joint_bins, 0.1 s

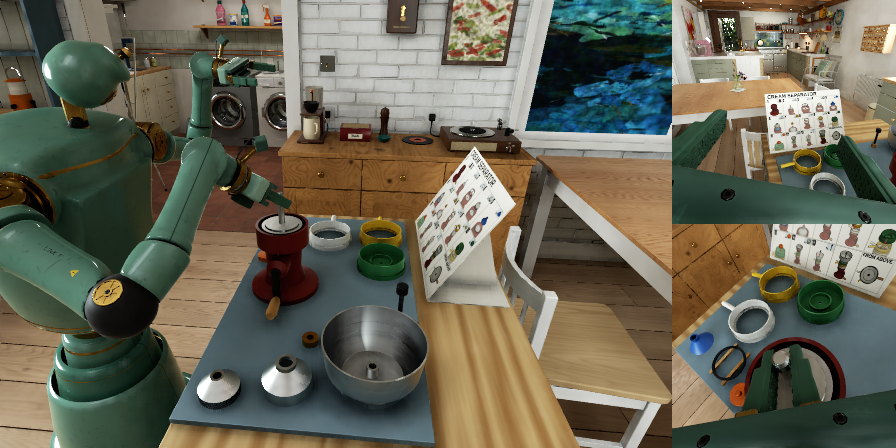R joints 86 27 -58 119 -151 91 10, 532 12 236, 54 57 -61, 72 -69 0, 13. L joints 13 64 72 125 -114 93 -34, 386 463 448, 97 -23 -7, -24 -94 -22, 110. Torso joints 237. Base. Camera 720 -783 593, -8 89 -45, 100 9 1

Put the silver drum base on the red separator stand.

126 128 127 128 127 127 128 16 128 128 128 128 128 128 128 255 128 128 128 128
